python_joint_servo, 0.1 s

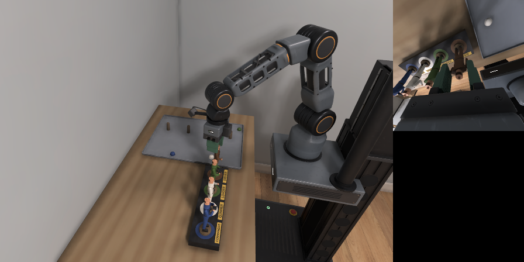R joints -33 15 104 0 61 47, 418 233 163, -1 0 -100, -25 -97 0, 35. Torso joints 475. Base. Camera 361 884 683, 15 -80 -58, -98 -21 3
arm.servo_j([-0.574, 0.262, 1.814, 0.007, 1.072, 0.818])
arm.gripper.move(0.035)
torso.move(0.475)
base.move(0.000, 0.000, 0.000)

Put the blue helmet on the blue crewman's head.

arm.gripper.move(0.036)
